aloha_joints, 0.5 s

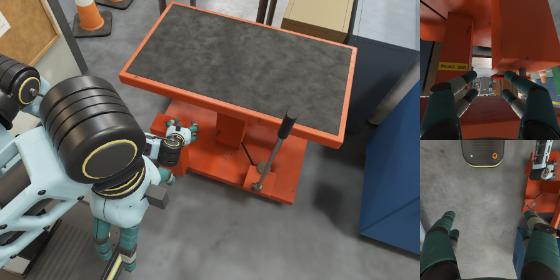R joints 121 -16 -80 32 -74 115 144, 470 69 1029, 0 0 -100, 0 100 0, 112, tips 19 -66 131, 19 66 131, -19 66 131, -19 -66 131. L joints -9 18 5 94 -35 -93 8, 323 528 539, -15 80 -58, -98 -18 1, 44, tips 19 30 131, 19 -30 131, -19 -30 131, -19 30 131. Torso joints 489. Camera 602 -29 1460, -16 50 -85, 94 34 3
[-0.166, 0.322, 0.081, 1.636, -0.616, -1.630, 0.132, 0.39, 0.019, 0.030, 0.131, 0.019, -0.030, 0.131, -0.019, -0.030, 0.131, -0.019, 0.030, 0.131, 2.112, -0.271, -1.397, 0.564, -1.287, 2.011, 2.516, 1.00, 0.019, -0.066, 0.131, 0.019, 0.066, 0.131, -0.019, 0.066, 0.131, -0.019, -0.066, 0.131, 0.489]

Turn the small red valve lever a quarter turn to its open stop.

[-0.157, 0.339, 0.097, 1.617, -0.604, -1.599, 0.126, 0.23, 0.019, 0.022, 0.129, 0.019, -0.030, 0.131, -0.019, -0.030, 0.131, -0.019, 0.030, 0.131, 2.113, -0.277, -1.397, 0.556, -1.287, 2.012, 2.513, 1.00, 0.019, -0.066, 0.131, 0.019, 0.066, 0.131, -0.019, 0.066, 0.131, -0.019, -0.066, 0.131, 0.489]
